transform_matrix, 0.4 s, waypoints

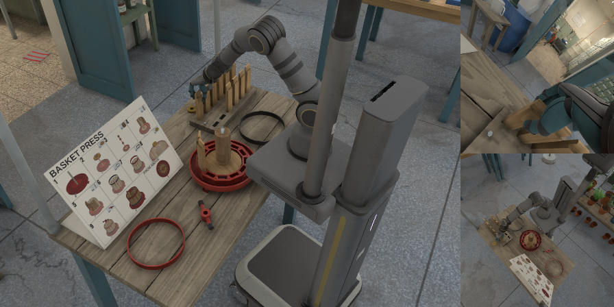R 559 31 127, 0 0 -100, 98 21 0, 27, tips 13 20 105, 18 59 105, 3 59 105. Base. Camera -433 886 1108, 49 -51 -70, -72 -69 0
matrix: -0.213 0.977 -0.001 0.559 0.977 0.213 -0.005 0.031 -0.004 -0.002 -1.000 0.127; gripper: 0.027; thumb: 0.013 0.020 0.105; index: 0.018 0.059 0.105; middle: 0.003 0.059 0.105
base: 0.000 0.000 0.000

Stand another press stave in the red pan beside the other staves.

matrix: -0.213 0.977 0.000 0.559 0.977 0.213 -0.001 0.031 -0.001 0.000 -1.000 0.107; index: 0.018 0.058 0.105; middle: 0.003 0.058 0.106
